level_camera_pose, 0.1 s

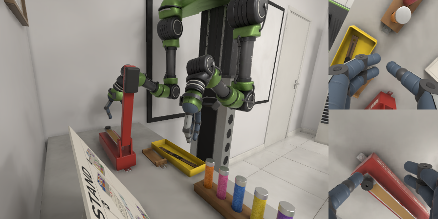R -244 239 825, 0 100 0, 100 0 -4, 61, tips 0 -39 145, 12 39 146, -12 39 147. L 91 209 496, 0 100 0, -45 0 -89, 9, tips 0 13 145, 12 -12 146, -12 -13 146. Base. Camera 1176, 1 23 97, 100 -2 0
R439560456500600500600500496061t500500500i500500500m500500500 L523552374500600500455500411009t500500500i500500500m500500500 B500500500

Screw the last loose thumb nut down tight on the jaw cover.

R451555467500600500599500517062t500499501m500501500
